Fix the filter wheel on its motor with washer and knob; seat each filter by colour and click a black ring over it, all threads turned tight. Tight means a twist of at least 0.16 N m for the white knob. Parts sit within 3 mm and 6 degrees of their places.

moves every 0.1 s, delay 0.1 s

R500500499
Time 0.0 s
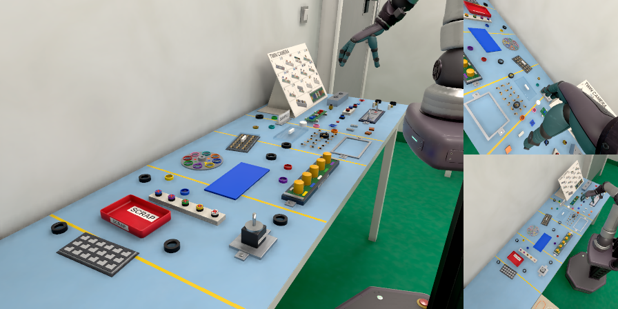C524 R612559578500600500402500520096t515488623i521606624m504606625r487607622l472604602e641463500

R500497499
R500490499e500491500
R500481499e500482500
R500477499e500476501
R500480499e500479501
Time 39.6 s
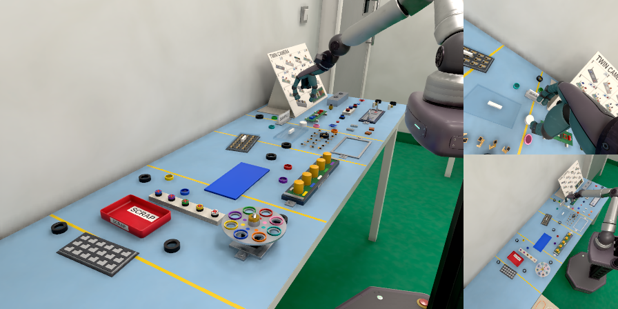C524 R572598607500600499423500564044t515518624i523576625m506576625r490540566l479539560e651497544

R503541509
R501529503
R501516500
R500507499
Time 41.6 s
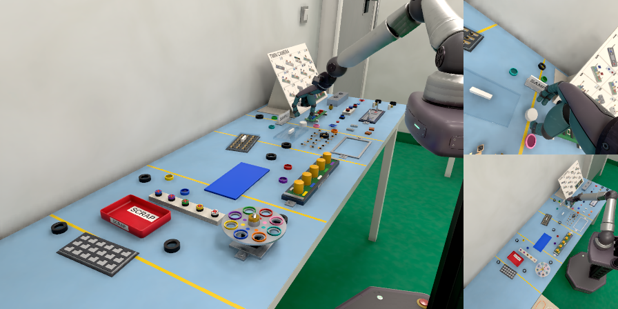C524 R574618613500600500425500566044t515518624i523576625m506576625r490540566l479539560e647511550

R501517499
R500509499
hold
hold
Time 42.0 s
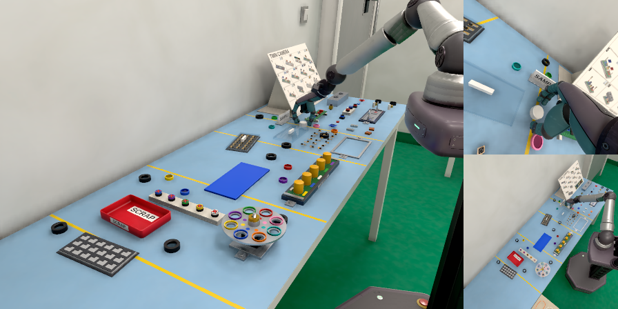C524 R574625613500600500425500566044t515518624i523576625m506576625r490540566l479539560e646516551

hold
R501500499t500505500i500495500m500495500
hold
Ri500495500m500495500
R501500499t500504500i500495500m500495500
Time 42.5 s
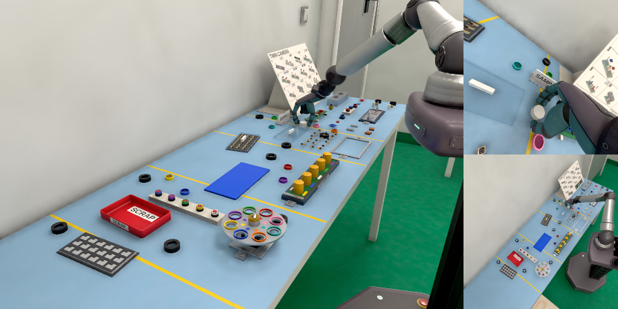C524 R574625613500600500425500566037t515521624i523573625m506573625r490540566l479539560e646516551

Rt500504500i500495500m500495500
Ri500495500m500495500
Rt500504500i500495500m500495500
Rt500504500i500495500m500495500
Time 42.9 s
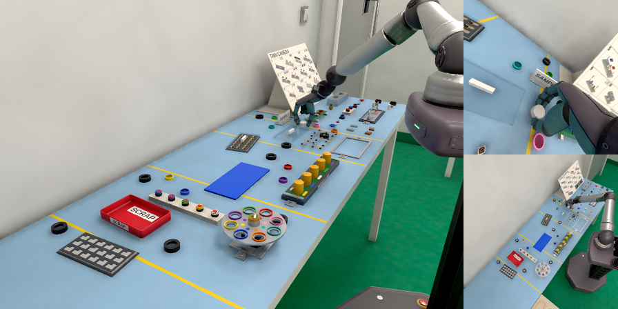C524 R574625613500600500425500566027t515525624i523567625m506567625r490540566l479539560e646516551

Rt500499500i500497500m500501500
Rt500507498i500497499m500497498r500500499l500500499
Rt501515496i499495498m500494497r500500497l500500497
R500497499t502521494i499492497m499491496l501500497
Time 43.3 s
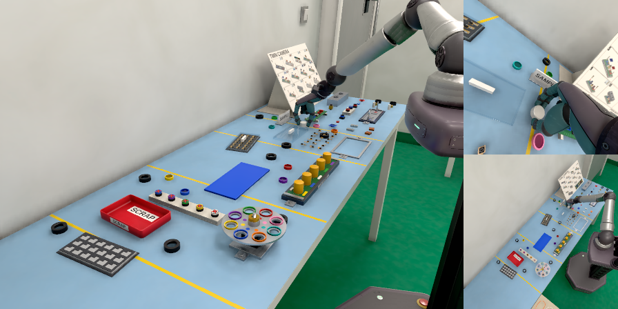C524 R574625613500600500425500566025t515525625i524564626m506566625r490540566l479539559e646516551

R500488499t502519495m499492497r500500497
R500476499i499491497m500491497r500500497l501501498e508488496
R501461499m500491497l501501498e511478492
R501448498r500500497l500500498e513470489
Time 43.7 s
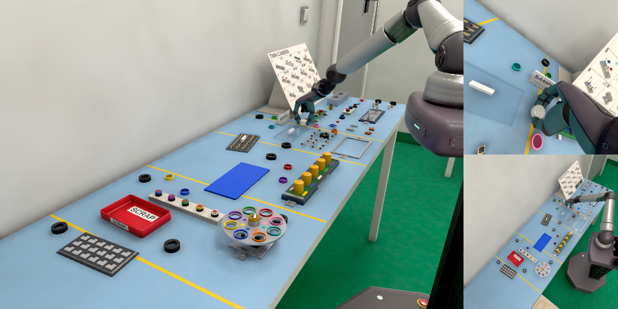C524 R574623613500600500425500566022t515527624i524564625m506565625r490540562l479539556e646514551

R502441494r500500497l500500498
R501440485
R503447465500498500500r500501497l500501498
R505455444500496500500
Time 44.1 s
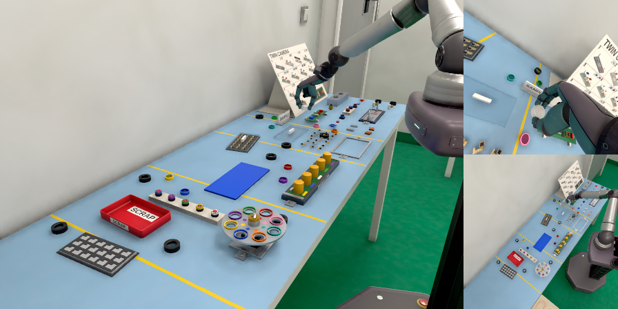C524 R574608612500600501425500566022t515527624i524564625m506565625r490540559l479540554e650502546

R506470426499494500500
R505484417499493500500r499501499l500501499
R503495413499492500500
R501499412499491500500
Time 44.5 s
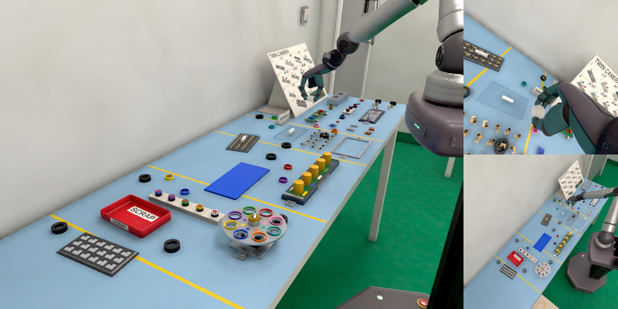C524 R575593591500600501421500562022t515527624i524564625m506565625r490541557l479541552e651484535

R498500411499489500500r500501499
R496500411499486500500
R494500414499477500500
R493501420499467499500
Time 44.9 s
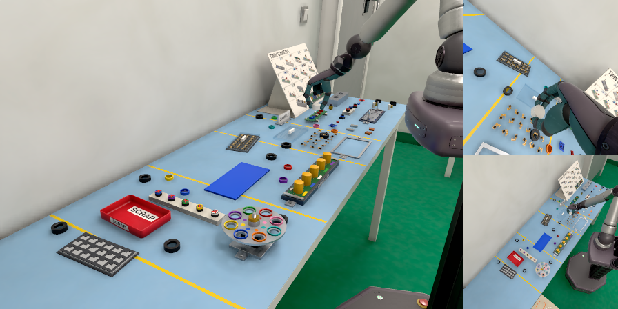C524 R574593562500600500415500552022t515527624i524564625m506565625r490542556l478542551e643470524

R493501431499459500500
R492500442500454500500e580567537
R491497448500450501500
R488496447500446502500
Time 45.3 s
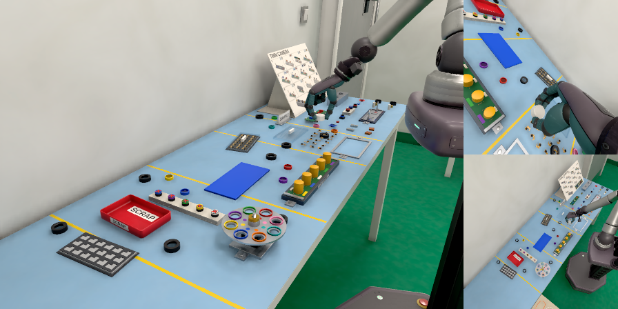C524 R572594537501600500401501513022t515527624i524564625m506565625r490543556l478542551e659478528

R486496445500442502500
R485498444500440501500
R485499444499439501500
R484499444499439500500e450553535
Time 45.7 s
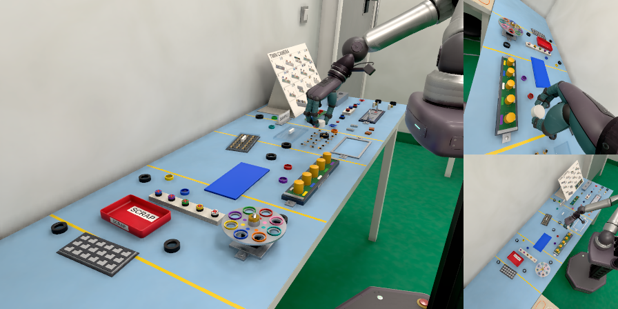C524 R568593519500600501412501452022t515527624i524564625m506565625r490543556l478542551e670505540

R483499445499439500500
R482499446500439500500
R481500446500439500500e409526516
R481500446500439500500e401522506
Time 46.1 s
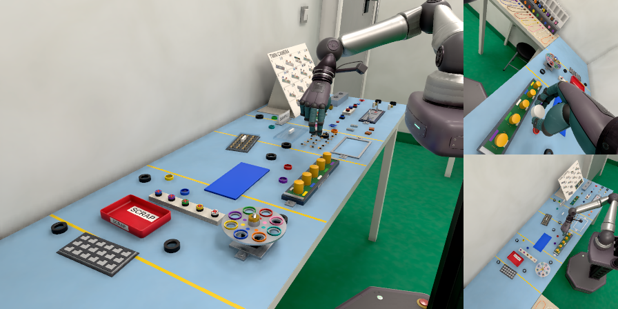C524 R562593501500600501464501407022t515527624i524564625m506565625r490543556l478542551e650520551

R480500446499440499500e397518496
R479499446500440499500e395514485
R478499446500440500500e392511471
R476499445500439500500e395508460
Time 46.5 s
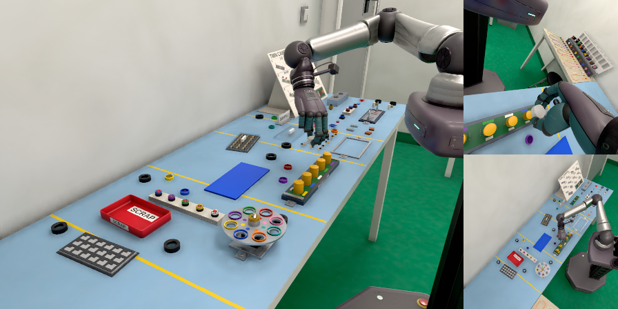C524 R555593484500600500532500405022t515527624i524564625m506565625r490543556l478542551e617526552

R475500445500439500500e399506448
R474500445500440500500e404504436
R472500444500440500500e413500428
R471499443500440500500e421481415
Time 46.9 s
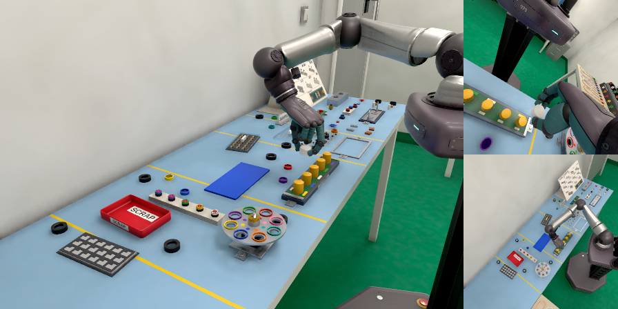C524 R546594467500600500585500448022t515527624i524564625m506564625r490543556l478542551e583528537

R468500442500439500500e431464402
R466499442500439500500e444463397
R464498441500439500500e457470395
R462498441500439501500e468484399
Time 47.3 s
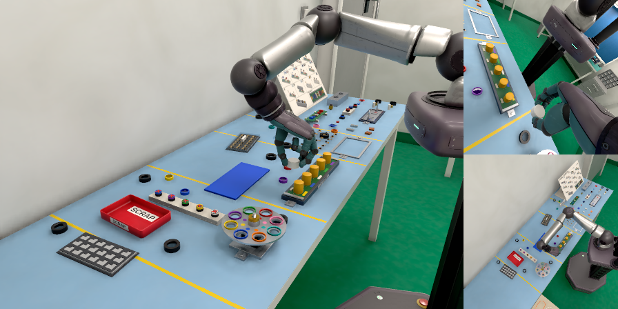C524 R535594448501600500599499514022t515527624i524564625m506564625r490543556l478542551e559520508

R463499445500444501500e478495411
R468501453500453501500e485514435
R479502468500467501500e489532464
R490502484e493530486
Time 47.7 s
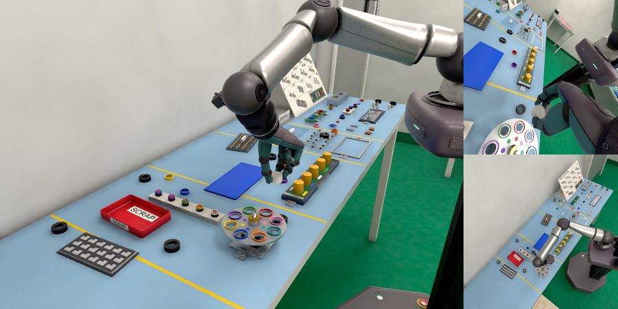C524 R522594430501600500571499571022t515527624i524564625m506564625r490543556l478542551e550517479

R497501495t503518495
hold
hold
Ri497490497
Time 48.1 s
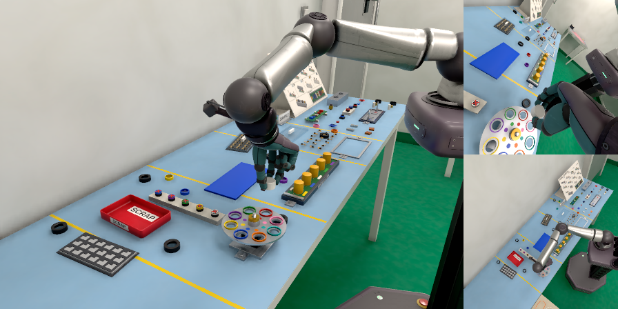C524 R519594426500600500559500581022t516527624i524564625m506564625r490543556l478542551e548525476

hold
hold
hold
hold
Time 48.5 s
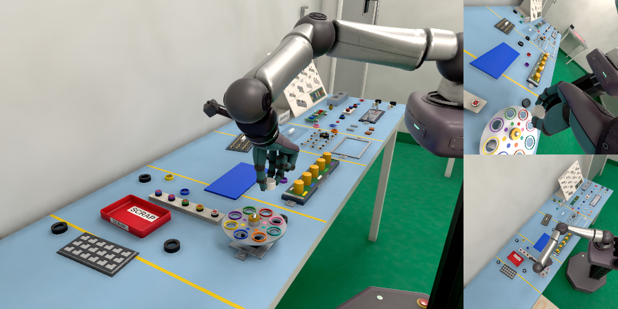C524 R519594426500600500559500581022t516527624i523564625m506564625r490543556l478542551e548525476

R502499502
R502499503
hold
hold
Rt501518495i499490497m501493498
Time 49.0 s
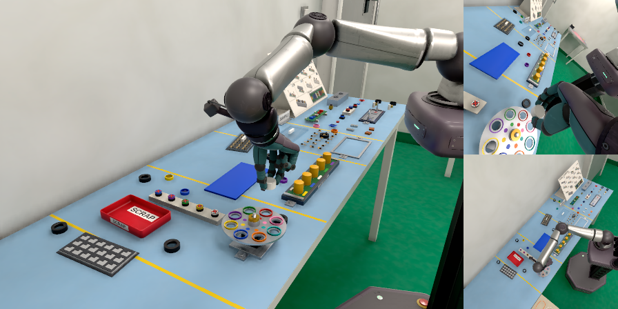C524 R520594426500600500559500581022t516527624i523564625m506564625r490543556l478542551e548525476

hold
hold
R500499499500505500500e500498496
R499498498500512500500e500493492
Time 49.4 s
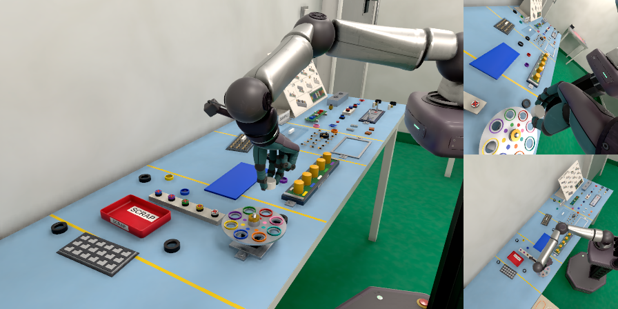C524 R520594426500600500559500581022t515527624i524564625m507565625r490543556l478542551e548525476

R496498495500524500500e502485488
R494498493500535500500e502483485
R492498491500545500500e501491489
R491498489499551500500e499503498
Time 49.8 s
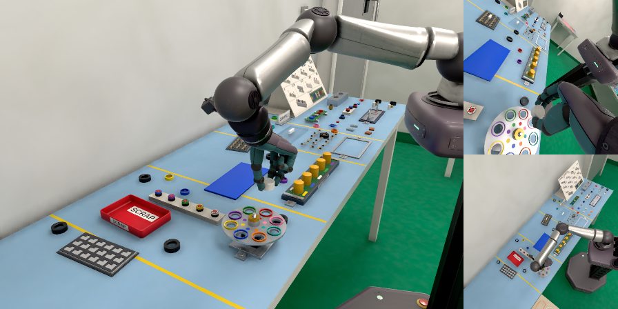C524 R518594425500600501575500566022t515527624i524564625m507565625r490543556l478542551e548521473

R490499488499555500500e499510508
R490501489499556500500e499512516
R490503489500556500500e501510522
R491506489500554500500e502508526
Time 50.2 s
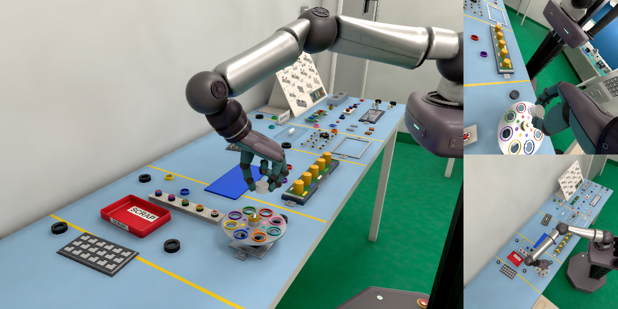C524 R515594421500600500599500512022t515527624i524564625m507565625r490543556l478542551e548522474

R492513490499547500500e502510526
R494520492499538500500
R497522495499524500500
R500520498
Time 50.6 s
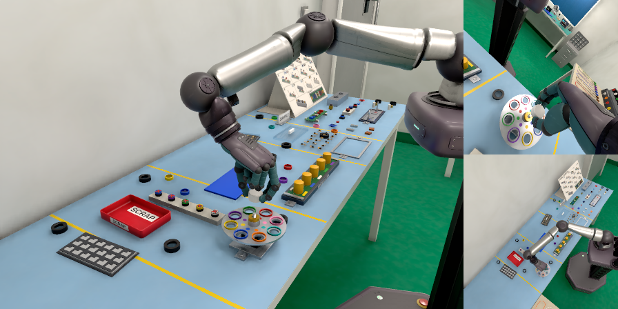C524 R512598417500600500590500457022t515527624i524564625m507565625r490543556l478542551e549525482

R501513500
hold
hold
hold
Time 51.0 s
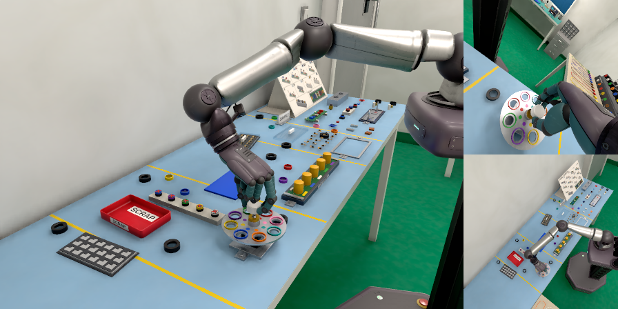C524 R511603416501600500585500448022t515527624i524564625m507565625r490543556l478542551e549528484

hold
R501501502498500501500
R502503504496500501500
R502505504
R502506503
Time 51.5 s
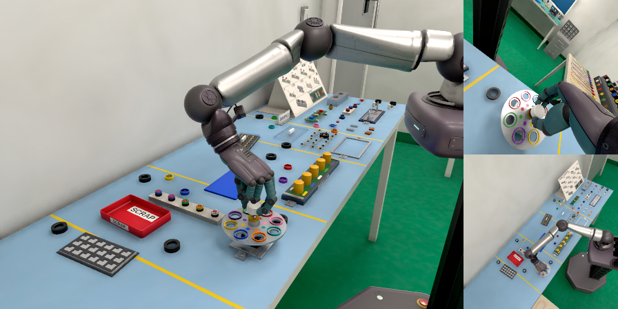C524 R511604417500600498586499448022t515527624i524564625m507565625r490543556l478542551e549528485

R501506501
R501506501
hold
R501502501m499491496
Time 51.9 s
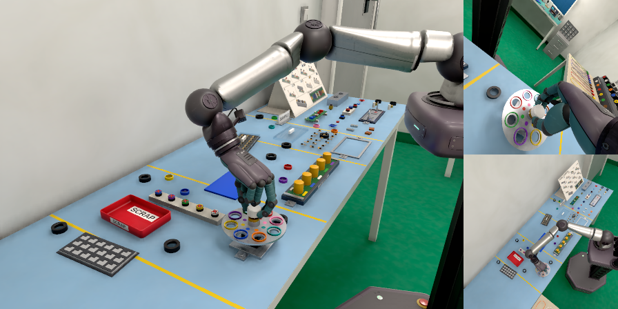C524 R512606417500600497586498448022t515528624i524564625m507565625r490543556l478542551e549529486

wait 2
Re500498498
Re500486492
Re500478487
R501500501500500500500e500472481
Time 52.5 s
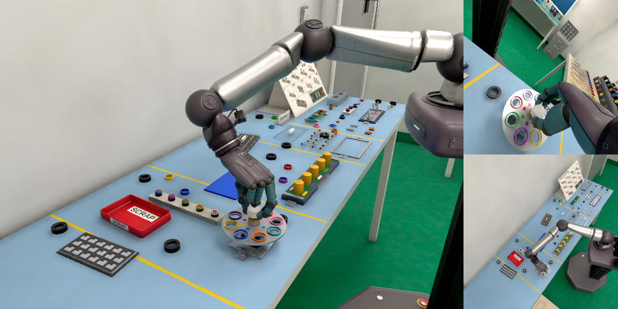C524 R512606417500600496586498448022t515528624i524564625m506565625r490543556l478542551e549528485

Re501472479
Re501474477
Re502475475
Re503477474
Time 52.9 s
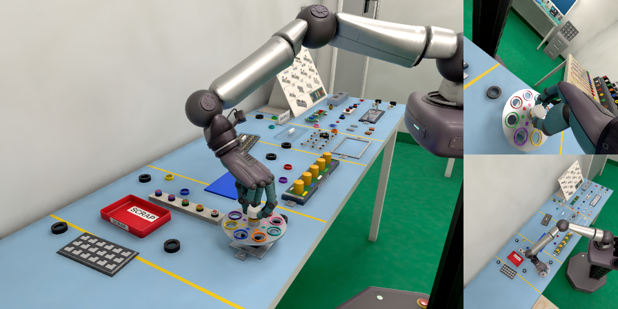C524 R512606417500600497586498448022t515528624i524564625m506564625r490543556l478542551e549519479

R500500501500503500500e504478475
R501500501500521500500e508474497
R501500500500545501500
R502500500499564501500
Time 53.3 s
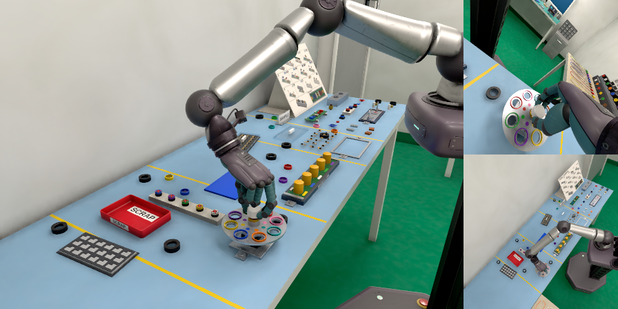C524 R512606417500600497583498444022t515528624i524564625m506564625r490543556l478542551e551511472

R502500500499573500500e523457535
R502500499499575500500
R501500499500576500500
R501500499500576500500i498491498m500493498
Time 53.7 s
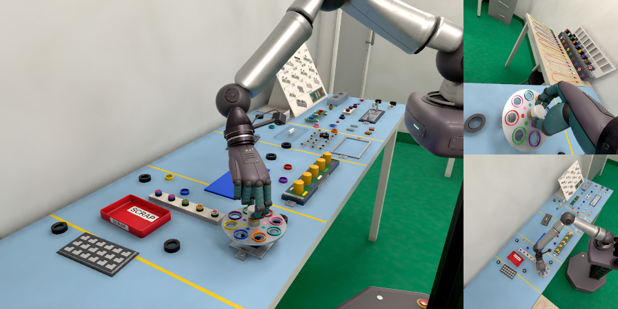C524 R512607417497600498522498402022t515527624i524563625m506564625r490543556l478542551e557497483

R501500499500576500500
R501500499500576501500
R501500499500575501500e507481462
R500500499500575501500
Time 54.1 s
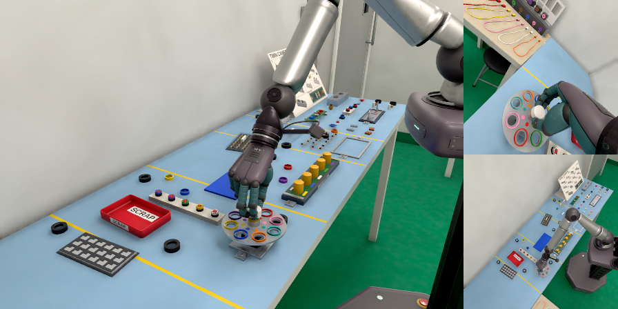C524 R512607416497600501440499420022t514526624i523562625m506563625r490543556l478542551e564486481

R500500499500575501500i499494498e500496444
R499500500501576500500
R500500500501576500500
R500500500501576500500
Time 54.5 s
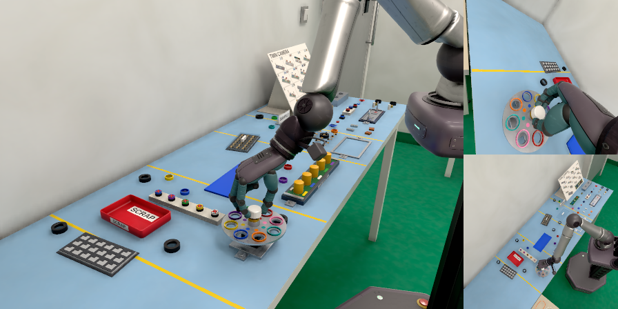C524 R511607416498600502400498492022t513526624i523562625m506563625r490543556l478542551e564483465

R500500499501575500500
R500501499501575500500
R500501500500575500500
R500501500500576500500t505520494
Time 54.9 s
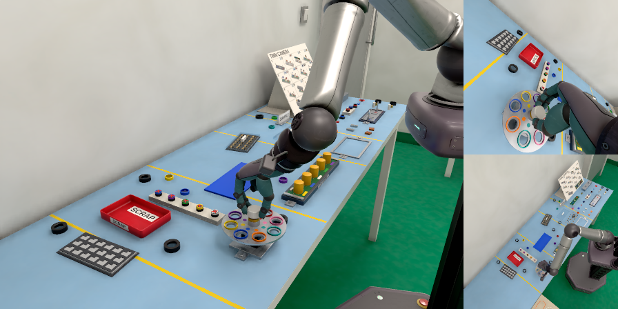C524 R511607417501600503429498571022t513526624i523562625m506563625r490543556l478542551e561491451

R500501500500576500500
R500501500500576500500
R500501500499575500500
R500500501499575500500e483547509
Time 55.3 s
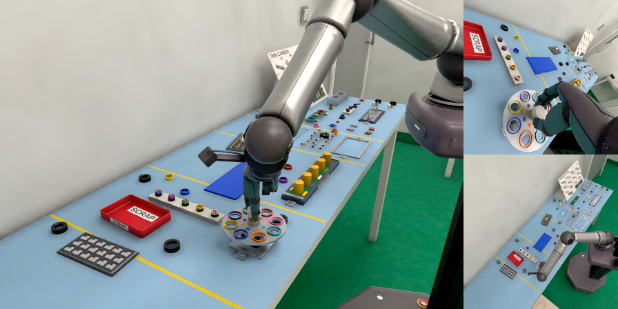C524 R511607417503600502508498600022t513527624i523563625m506565625r490543556l478542551e556505444

R500500501499575500500t506518495i499491497m500491497
R501501501499576500500
R501501501499576500500e486529546
R501501501499576500500e487528566
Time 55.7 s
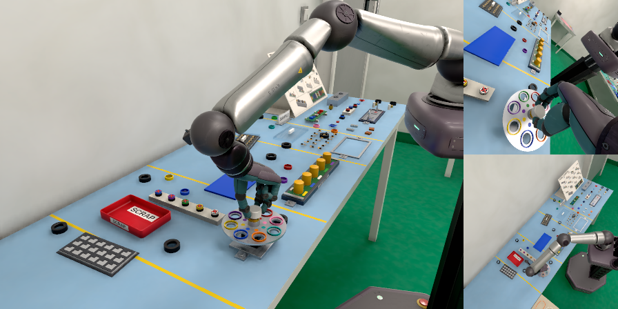C524 R511607417503600499580498560022t515528624i524564625m506565625r490543556l478542551e551518449

R501501502499576500500e491529585
R501501502499576500500e499530596
R501500501499576500500e508524597
R500500500499567500500
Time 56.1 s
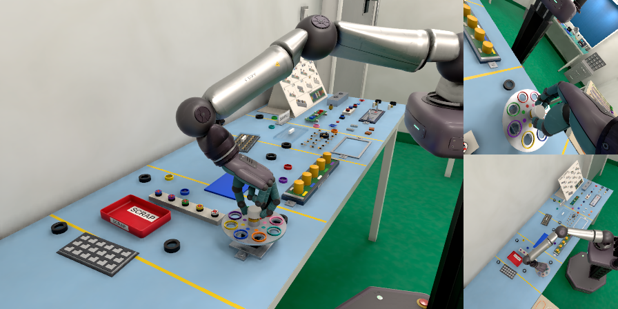C524 R512607417501600497598498480022t515527624i524563625m506564625r490543556l478542551e548526473

R500500500499556500500e515505563
R500500500499536501500
R500500501499520501500
hold
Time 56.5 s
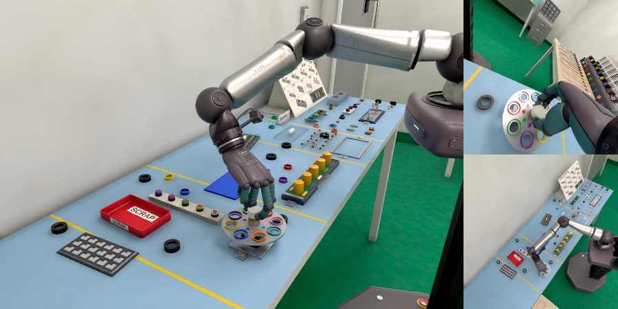C524 R512607417499600497565498424022t515527624i524563625m506564625r490543556l478542551e552529495

R500500501
hold
hold
Rt503510498i499495499m500495499
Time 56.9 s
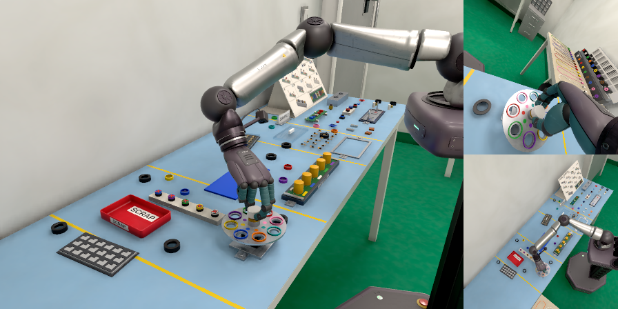C524 R512607417499600497559498420022t515527624i524564625m506565626r490543556l478542551e553528498

Rt500501500i500499500m500499500
Rt500498500i500502500m500502500
Rt500496500i500504500m500504500
Rt501494500i500507500m500508500r500499502l500499501
Rt501496500i500507500m500507499r500499504
Rm500504499l501498505
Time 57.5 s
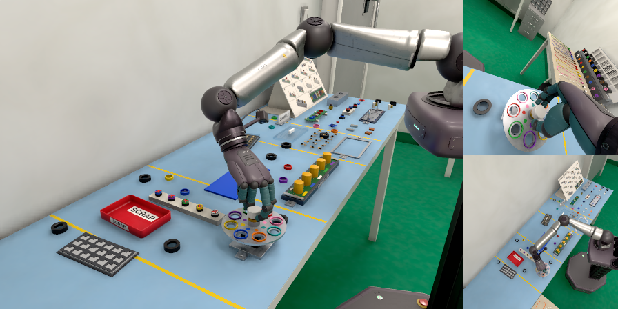C524 R512607417499600497559498420033t515522624i524569625m506571626r490542557l478541552e553528498

Ri500502500r500499506l500499504
R500499500501489500500t500501500l500499503
R500499500503466500500r500499505l500500502
R499499499504443500500r500500502
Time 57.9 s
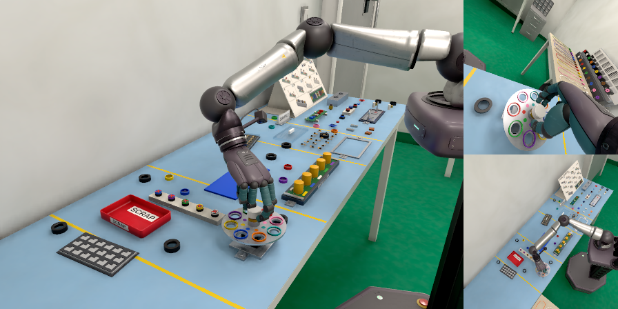C524 R512607417499600497564499423037t515521624i524572625m506573625r490541563l478539556e553529497

R500499498503429500500r500500502l501500502
R501498498502424500500
R502497499501423499500l500500502
R502496500501422499500
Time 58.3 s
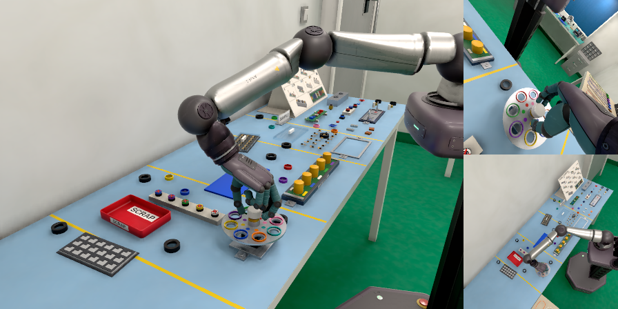C524 R511607417499600499599501489036t515522624i524572625m506573625r490540566l479539558e547532476

R501497500501422500500l500500501e503482451
R501497500501422500500
R501498501501422500500
R501498501501422500500
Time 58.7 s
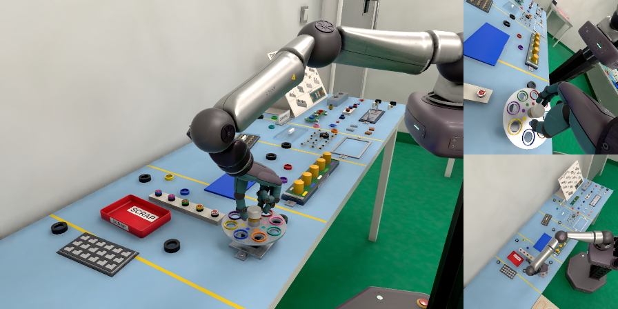C524 R511607416500600499572501570036t515522624i524572625m506573625r490540566l478539559e548527459

R501499502501422500500
R501499501501422501500
R502499501501422501500
R502498501501423500500
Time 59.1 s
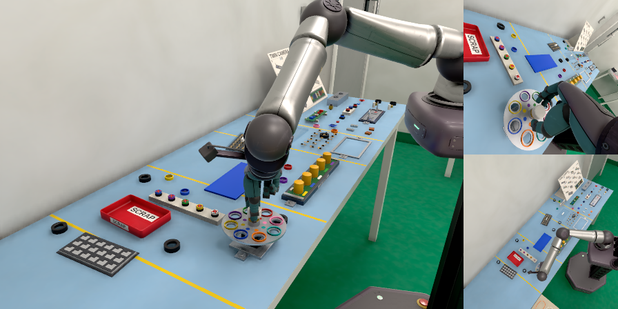C524 R511607417500600499491501600036t515522624i524572625m506573625r490540566l478539559e549516460

R502498501501423500500
R502499501500423500500
R502499501500423500500
R502499501500423500500e517478555
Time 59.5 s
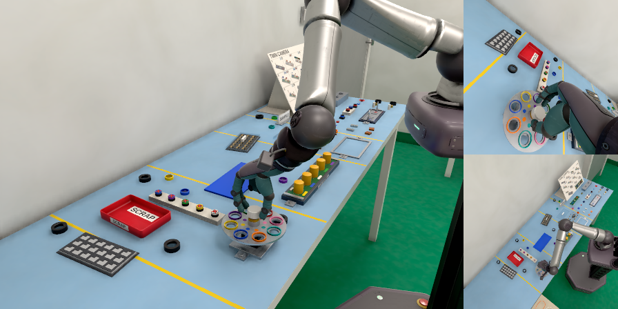C524 R511606417500600500417500556036t515522624i524572625m506573625r490540566l478539559e553504471

R502499500500423500500
R502499500499428500500
R502498501499438500500
R502499502499449500500
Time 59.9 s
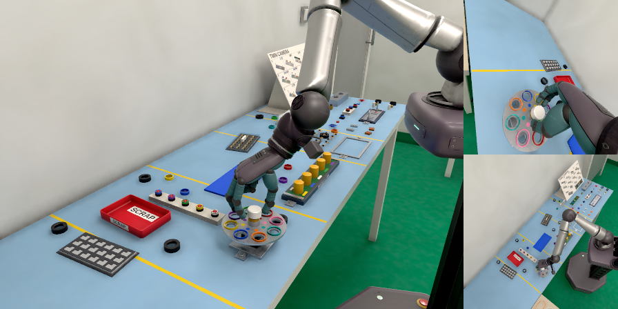C524 R511607417501600501403501474036t515522624i524572625m506573625r490540566l478539559e559497488

R501499501499455500500
R500500501499463500500
R498497500498471501500
R496494499498477502500
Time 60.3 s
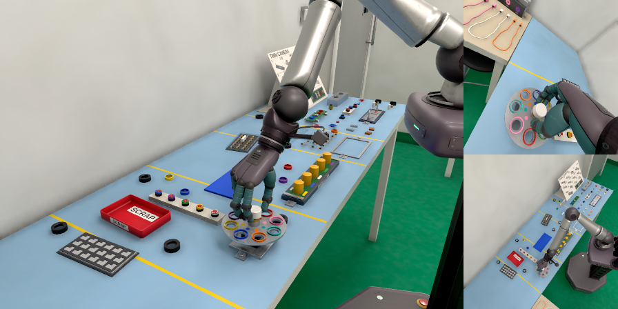C524 R512608417501600502428502430036t515522624i524572625m506573625r490540566l478539559e563489485

R497494499498480501500
R500497501499481500500
R501499501500481500500
R502500501500481500500
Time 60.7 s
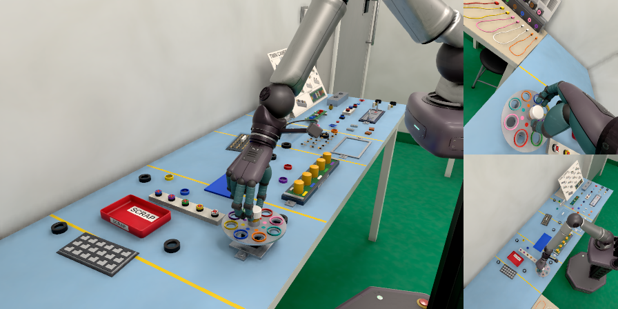C524 R511606417500600500447500415036t515522624i524572625m506573625r490540566l478539559e566482467

R502500500500479500500
R501499500500466500500
R501499500500448500500e484523485
R501500501500433500500
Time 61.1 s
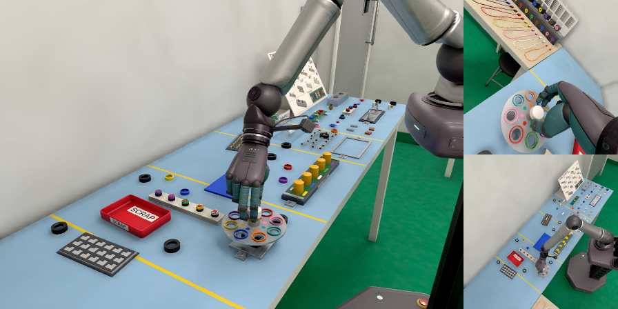C524 R511606416499600500474499403036t515522624i524572625m506573625r490540566l478539559e565483464

R502500502501426499500
R502500503501432499500e479541479
R502499503501443499500
R502499502500463499500
